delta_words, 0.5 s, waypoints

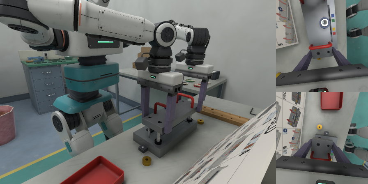R 59 241 411, -1 100 0, -69 0 72, 81. L 209 241 556, -1 100 0, -69 -1 72, 81. Base. Camera 344, 0 32 95, 100 -1 0

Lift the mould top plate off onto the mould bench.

R left 1 up 18 away 1 tipaway 0 close 10 L left 1 up 17 away 1 tipaway 0 close 10 B500500500
